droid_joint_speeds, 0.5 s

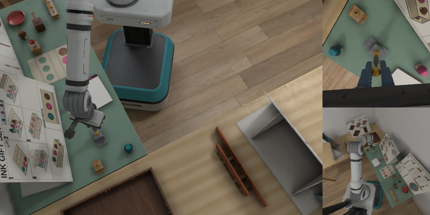R joints 0 44 84 0 52 -168, 679 1 135, 0 0 -100, -20 -98 0, 16. Torso joints 502. Base. Camera 1018 297 1206, -38 -5 -92, -13 99 0

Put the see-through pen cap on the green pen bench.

[0.00, -0.05, -0.03, 0.00, 0.08, 0.37, 1.00, 0.000, 0.000, 0.000, 0.000]
